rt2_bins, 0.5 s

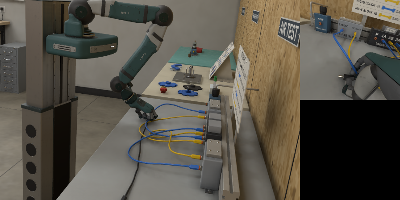R 313 204 2, -2 45 -89, 100 4 0, 2, tips 18 35 106, 19 60 102, 6 44 71. Base. Camera 979 -1271 582, -39 88 -28, 90 43 9

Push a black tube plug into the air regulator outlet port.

0 132 133 141 127 127 130 214 127 119 130 128 133 129 128 128 130 128 128 128
